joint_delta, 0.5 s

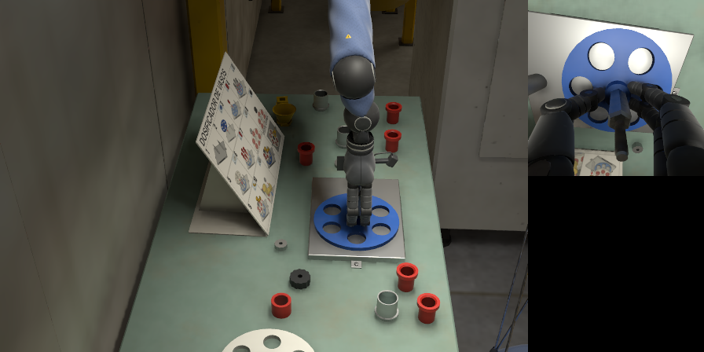R joints 92 27 -120 119 -63 -12 91, 576 -81 872, 0 1 -100, 4 100 1, 34, tips 0 -28 176, 15 28 178, -15 28 178. Torso joints 817. Base. Camera 762 1291 2009, 2 -80 -60, -100 0 -3

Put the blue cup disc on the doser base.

R497501500498501497502488t500498500i500500500m500500500 B500500500
